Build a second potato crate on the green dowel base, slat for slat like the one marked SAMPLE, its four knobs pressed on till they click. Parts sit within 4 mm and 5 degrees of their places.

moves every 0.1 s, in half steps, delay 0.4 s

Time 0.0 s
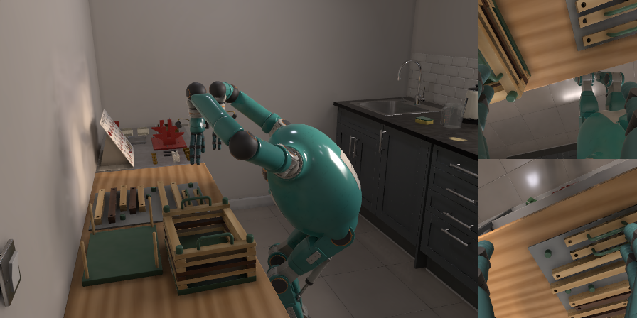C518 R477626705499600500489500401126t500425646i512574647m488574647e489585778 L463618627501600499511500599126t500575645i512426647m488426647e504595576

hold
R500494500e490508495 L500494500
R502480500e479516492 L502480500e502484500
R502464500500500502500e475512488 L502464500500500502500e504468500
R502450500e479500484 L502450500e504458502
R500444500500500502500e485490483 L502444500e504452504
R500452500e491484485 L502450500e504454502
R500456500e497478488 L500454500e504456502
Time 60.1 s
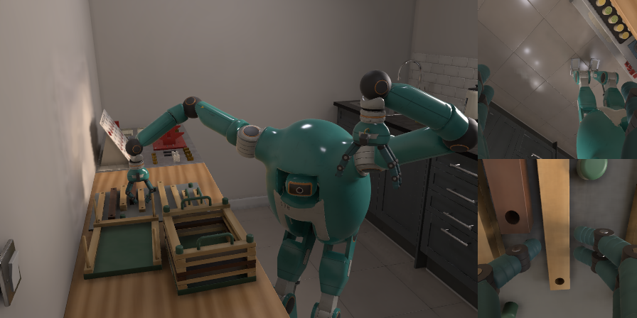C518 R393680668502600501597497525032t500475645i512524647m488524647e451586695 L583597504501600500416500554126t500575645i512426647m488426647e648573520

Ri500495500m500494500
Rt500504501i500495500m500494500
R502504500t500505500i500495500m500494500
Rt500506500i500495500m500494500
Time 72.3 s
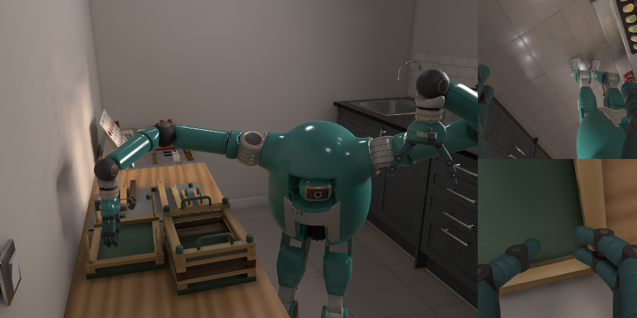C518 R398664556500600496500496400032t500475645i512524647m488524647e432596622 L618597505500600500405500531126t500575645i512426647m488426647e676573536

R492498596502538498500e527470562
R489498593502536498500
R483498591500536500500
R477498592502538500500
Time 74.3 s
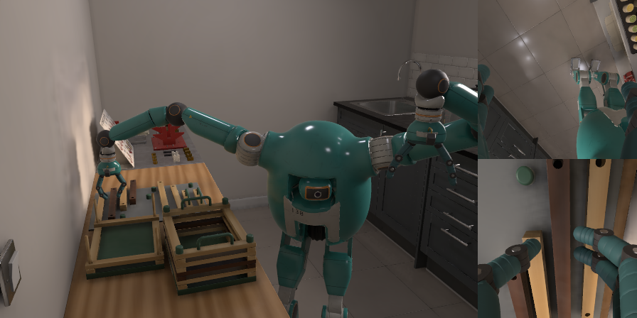C518 R368665648499600499403498475032t500474645i512524647m488524647e441584654 L617597505500600500405500531126t500575645i512426647m488426647e676573536

R496538500502498504500
R496552500
R496548500
R498538500
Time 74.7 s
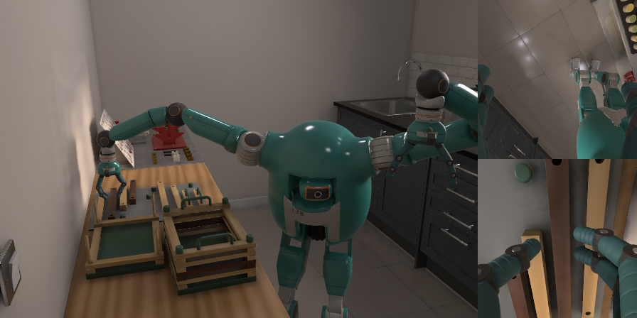C518 R368666649498600499403498476032t500474645i512524647m488524647e441584653 L618597505500600500405500531126t500575645i512426647m488426647e676573536

R500532500
R500522500
hold
hold
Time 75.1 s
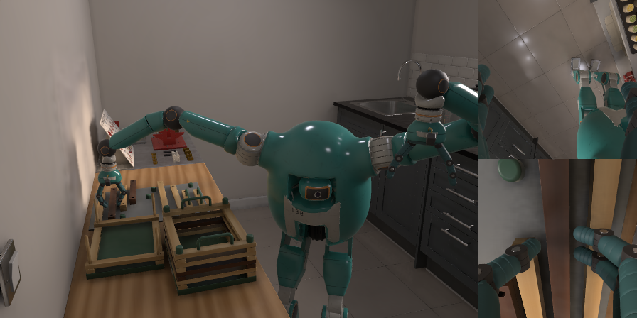C518 R367675648497600500403497475033t500474645i512524647m488524647e439587651 L617597504500600500405500531126t500575645i512426647m488426647e676573536

hold
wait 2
R500500502
hold
hold
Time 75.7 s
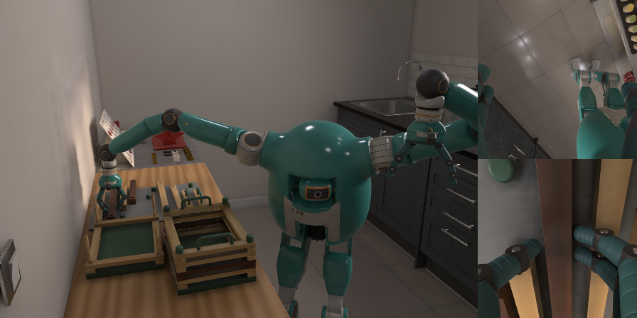C518 R367679648496600500403496474032t500475645i512524647m488524647e438589648 L618597504500600500405500531126t500575645i512426647m488426647e676573536

hold
Rt500504501i500495500m500494500
hold
Rt500505500i500495500
Rt500506500i500495500m500494500
Rt500503500i500495500m500499500
Rt500506498i500496498m500495498
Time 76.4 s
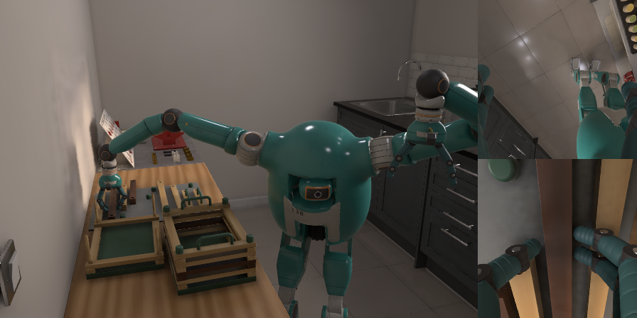C518 R367679649496600500403496474031t500475645i512523647m488524647e438589649 L618597504501600500405500531126t500575645i512426647m488426647e676573536

Rt500517493i500487495m500486495
Rt500528486i500479491m500478491
R500492500t500530484i500477490m500476489
R500480500i500476490m500476489
R500464500m500475489
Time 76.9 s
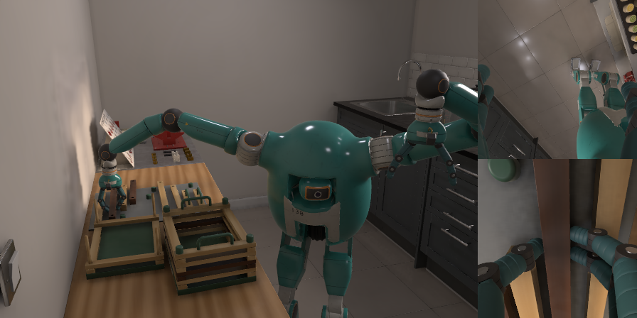C518 R367679649496600500403496474023t500479646i512519647m488519647e438589649 L618597504500600500405500531126t500575645i512426647m488426647e676573536

R500450500
R500442500
R500440498502498500500
R500452500
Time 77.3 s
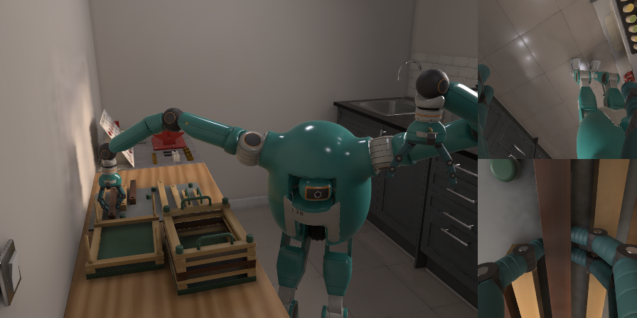C518 R367677649496600500403496474019t500481645i512518646m488518647e438588649 L618597504501600500405500531126t500575645i512426647m488426647e676573536

R500476500
hold
hold
hold
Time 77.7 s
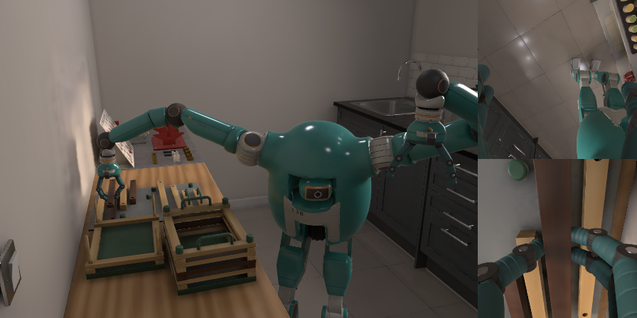C518 R367665649496600500403496474019t500481645i512518646m488518647e441584653 L618597505501600500405500531126t500575645i512426647m488426647e676573536

hold
R514494473
R528486444
R540478427500502498500e519478518
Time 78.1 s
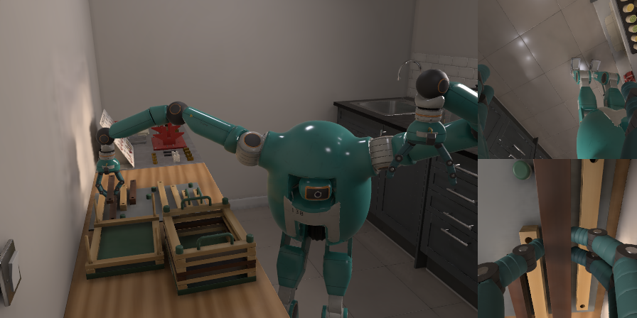C518 R367662649496600501403497474019t500481645i512518646m488518647e442583654 L617597504501600500405500531126t500575645i512426647m488426647e676573536

R545476417e517482513
R545476411e511484507
R545476411500500498500
R539476409
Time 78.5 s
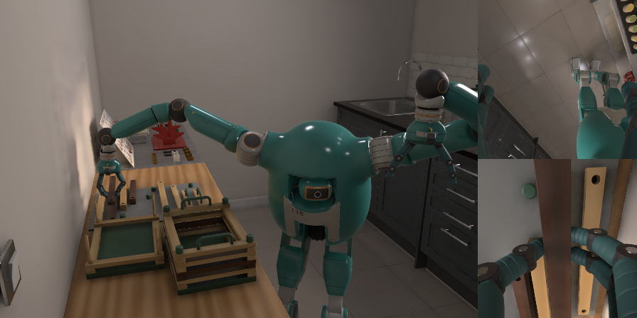C518 R371661641497600501403497474019t500481645i512518646m488518647e443581655 L618597505501600500405500531126t500575645i512426647m488426647e676573536

R533476408500502496500
R524476404
R516476401
R506478400500500502500
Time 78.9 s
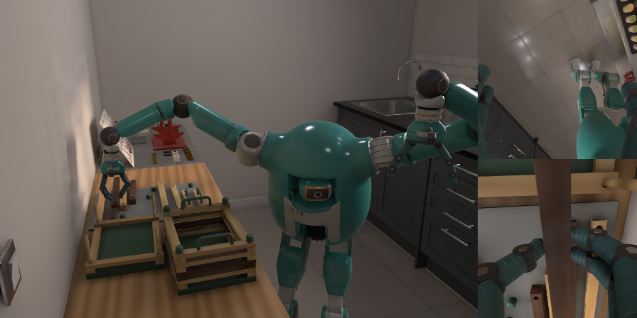C518 R381655622498600501403498475019t500481645i512518646m488518647e446577657 L618597505501600500405500531126t500575645i512426647m488426647e675573536

R498478402
R490478401502500502500
R484478400502500502500
R480480402502502504500
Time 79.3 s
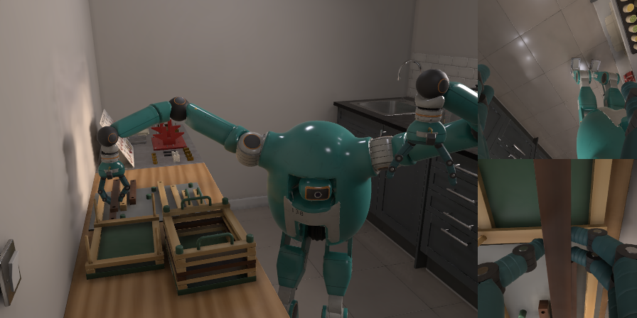C518 R386650601499600500403499476019t500481645i512518646m488518647e443579651 L618597504501600500405500531126t500575645i512426647m488426647e676573536

R477480406
R479486414500500504500
R480494420500500504500e495524405
R485508435
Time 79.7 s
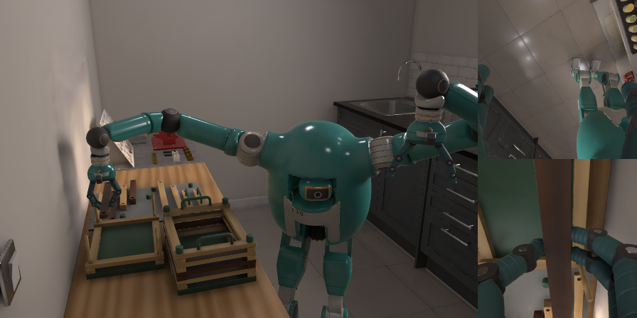C518 R384645579498600501403498477019t500481645i512518646m488518647e435587638 L618597504501600500405500531126t500575645i512426647m488426647e676573536

R490518451502500504500
R494516475
R497504492
hold
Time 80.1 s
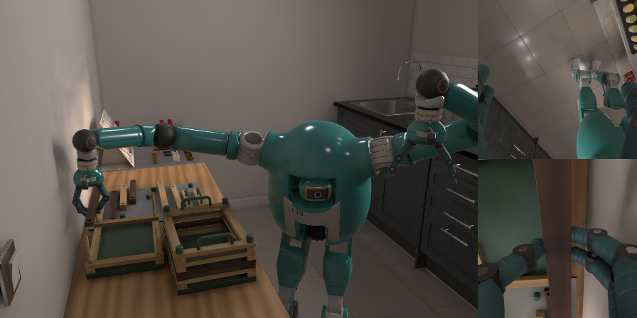C518 R380643561496600501403497478019t500482645i512518646m488518647e432596617 L617597505501600500405500531126t500575645i512426647m488426647e676573536

hold
R500510502
R500518504
R500518504498500500500
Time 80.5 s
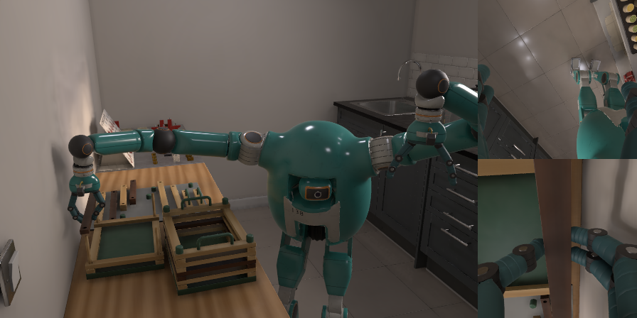C518 R379646556495600502403496478019t500482645i512518646m488518647e433598609 L618597504501600500405500531126t500575645i512426647m488426647e676573536

R500516500
R500524500
R502536500
R502556500
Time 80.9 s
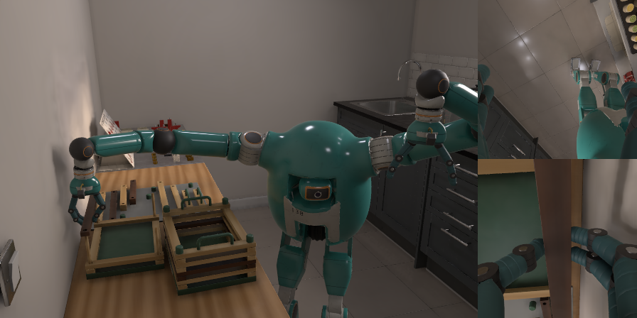C518 R379648557495600502403495478019t500482645i512518646m488518647e433599610 L618597504501600500405500531126t500575645i512426647m488426647e676573536

R500570500t500528486i500476489
R500574500
R500566500
R500550500
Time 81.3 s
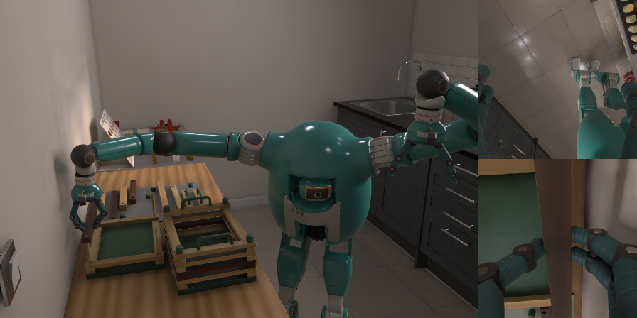C518 R379655557495600501403495478019t500482645i512518646m488518647e432601612 L618597504500600500405500531126t500575645i512426647m488426647e676573536

R500534500
R500516502
hold
hold
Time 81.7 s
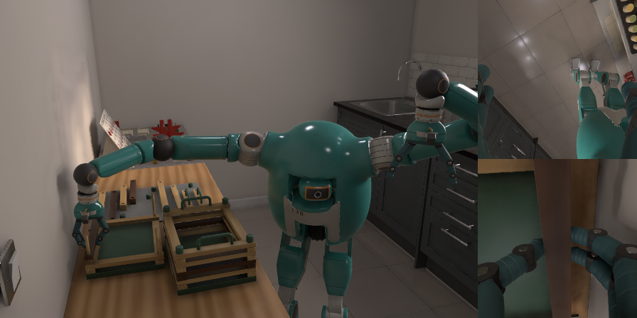C518 R379670557495600502403495478019t500481645i512518646m488518647e431606612 L618597504500600500405500531126t500575645i512426647m488426647e676573536

R500500500t500515494i500487495m500487495
Rt500499500i500499500m500499500
Rt500499500i500501500m500501500
Rt500498500i500503500m500503500
Rt500497500i500504500m500504500
Rt500497500i500504500m500504500
hold
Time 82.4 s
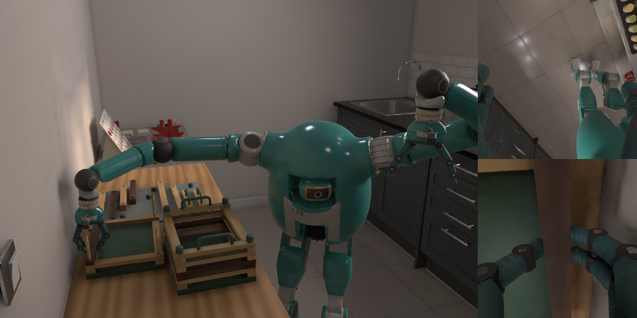C518 R379673557494600501403495478021t500480645i512518646m488519647e431608612 L618597504500600500405500531126t500575645i512426647m488426647e676573536

Rm500502500
Rt500499500i500501500
Rt500499500
R502484504t500499500
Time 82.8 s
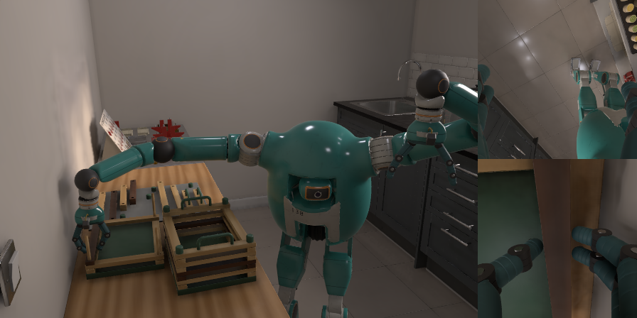C518 R379673557494600502403495478029t500476645i512523647m488523647e431608612 L618597504501600500405500531126t500575645i512426647m488426647e676573536

R505456512
R509438533
R515438561500500498500
R520452584500500496500
R523470594498498496500
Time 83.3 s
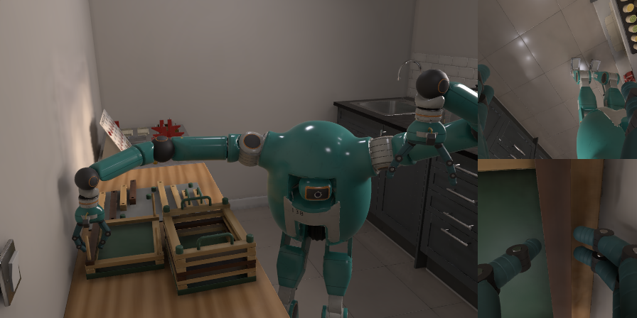C518 R379671558494600502403495478032t500475645i512524647m488524647e431607613 L617597504501600500405500531126t500575645i512426647m488426647e676573536

R524484598498498496500
R522490600500500494500
R518492600500500494500e535444563
R512494601
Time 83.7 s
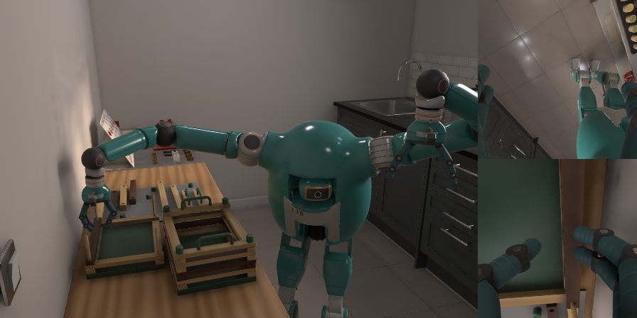C518 R382659572495600501403496478032t500475645i512524647m488524647e432597627 L618597505500600500405500531126t500575645i512426647m488426647e676573536

R502494602498500496500
R492492604
R484494601498498498500
R476494598
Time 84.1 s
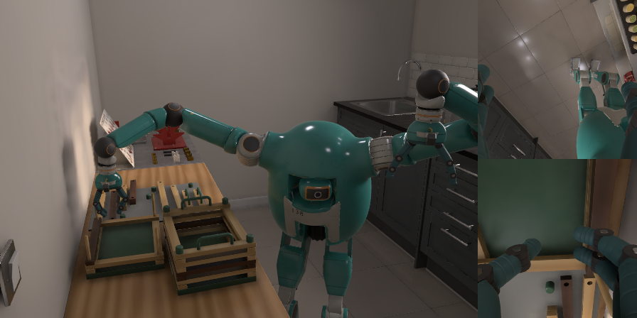C518 R386657593498600501403498477032t500475645i512524647m488524647e438583643 L618597504500600500405500531126t500575645i512426647m488426647e676573536

R466492596
R459494591
R455498587500498502500
R456506581
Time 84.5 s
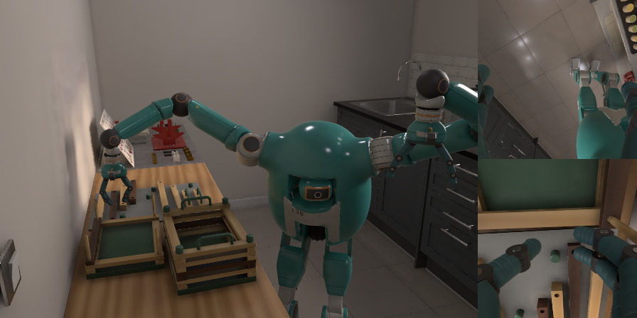C518 R384656616499600499403499476032t500475645i512524647m488524647e445575653 L618597504500600500405500531126t500575645i512426647m488426647e676573536

R460516575
R465528563
R474540548
R484550529500500502500
